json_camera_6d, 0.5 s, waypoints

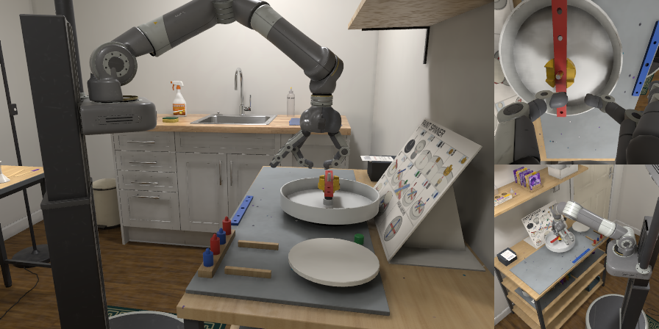R 203 8 1058, -1 97 24, -98 -6 20, 27, tips 0 -27 157, 30 123 158, 0 23 160, -30 124 157. Base. Camera 416, -2 -97 -25
{"arm": {"position": [0.203, 0.008, 1.058], "rotation": [-0.211, 0.237, -0.948, -0.977, -0.057, 0.203], "gripper": 0.027, "thumb": [0.000, -0.027, 0.157], "index": [0.030, 0.123, 0.158], "middle": [0.000, 0.023, 0.160], "ring": [-0.030, 0.124, 0.157]}, "base": [0.000, 0.000, 0.000]}

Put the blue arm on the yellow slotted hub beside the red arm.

{"arm": {"position": [0.009, 0.061, 1.072], "rotation": [-0.201, 0.252, -0.947, -0.980, -0.061, 0.192], "gripper": 0.027, "thumb": [0.000, -0.027, 0.157], "index": [0.030, 0.124, 0.157], "middle": [0.000, 0.025, 0.160], "ring": [-0.030, 0.124, 0.158]}, "base": [0.000, 0.000, 0.000]}
